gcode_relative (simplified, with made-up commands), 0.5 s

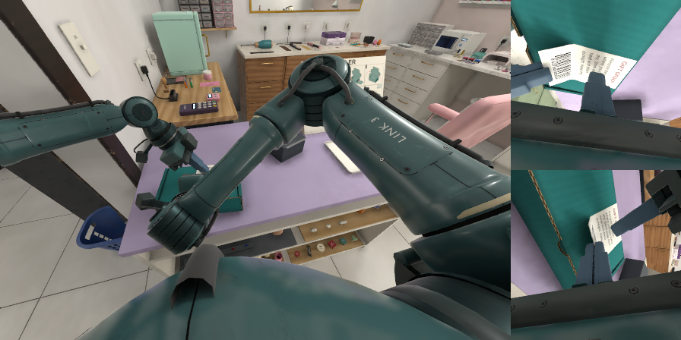R 417 43 97, 80 -9 -59, 58 -9 81, 0. L 487 39 99, -7 -47 -88, 99 -14 0, 0. Base. Head -14 46. Camera 107 -20 458, 68 -17 -72, -25 -97 0

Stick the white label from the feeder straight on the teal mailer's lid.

T1 G91 G1 X1.0 Y-0.4 Z1.4 A0.2 B-0.4 C0.0 S14.2
T2 G91 G1 X0.1 Y0.2 Z-9.7 A0.0 B0.0 C0.0 S0.3
